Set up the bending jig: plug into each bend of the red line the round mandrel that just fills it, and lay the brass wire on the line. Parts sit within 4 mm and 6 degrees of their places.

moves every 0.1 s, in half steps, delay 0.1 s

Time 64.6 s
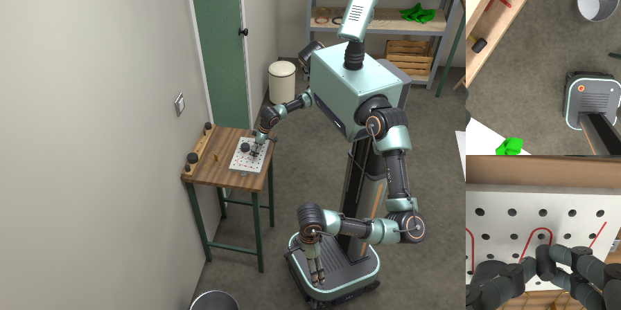C544 R494827587463593499485493401009t500487645i512513646m488512646e584767628 L533776403500600500466500594126t500575645i512426647m488426647e606747413

R500518502
R502518502
R502518502
R502518502
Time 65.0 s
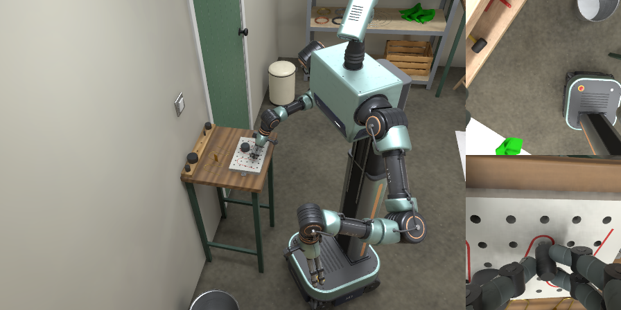C544 R494831587462593499485493401009t500487645i512513646m488512646e585768626 L533776403500600500466500594126t500575645i512426647m488426647e606747413

R500510502
hold
R502500502t500510496
Rt500509496i500491497
Rt500507497i500493498m500497499
Rt500502499i500498499m500499499
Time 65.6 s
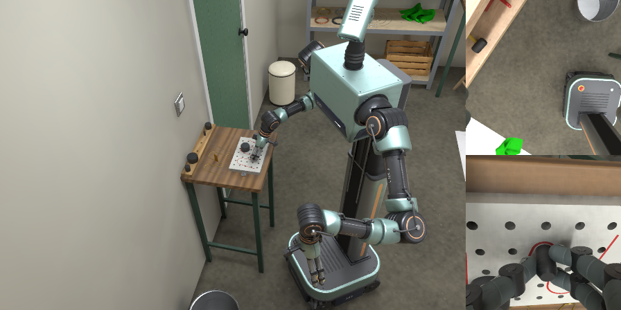C544 R494833588462593499485493401008t500487645i512513646m488512646e586768625 L533776403500600500466500594126t500575645i512426647m488426647e606747413

Rt500499500i500501500m500501500
Rt500498500i500502500m500502500
Rt500497500i500503500m500503500
Rt500497500i500503500m500503500
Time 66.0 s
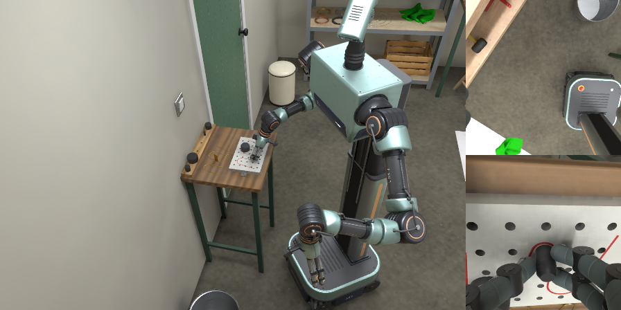C544 R494833587462593499485493401012t500485645i512515647m488514646e586768625 L533776403500600500466500594126t500575645i512426647m488426647e606747413

hold
hold
R500496502t500499500m500501500
R500476502t500499500m500501500
R498456500t500495500i500504500m500505500
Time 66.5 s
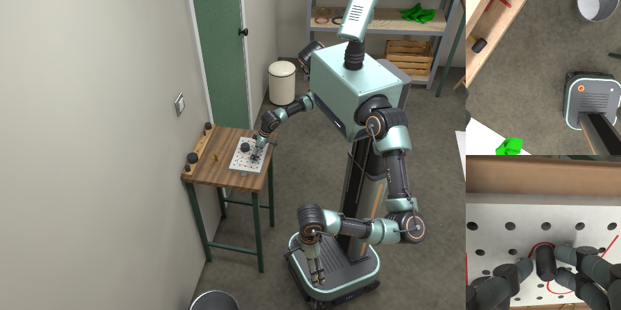C544 R494832588463593499484493401018t500482645i512518647m488517646e586768625 L533776403500600500466500594126t500575645i512426647m488426647e606747413

R481444498500502500500t500489500i500510500m500511500
R458442495500506500500
R430462490502510502500
R409486485502512502500
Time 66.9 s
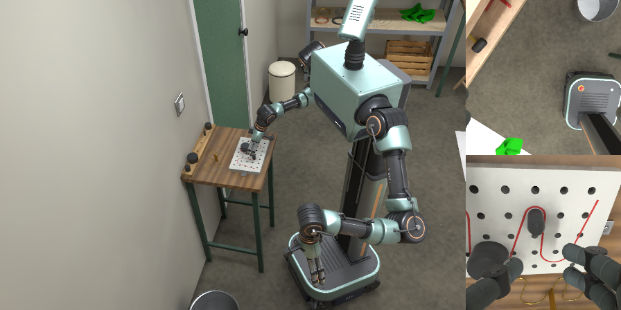C544 R488821587462593501482493402036t500472645i512526647m488526646e580768628 L533776403500600500466500594126t500575645i512426647m488426647e606747413

R400498480502512502500
R400498482502512502500
R403498484502512502500
R401496484502514502500
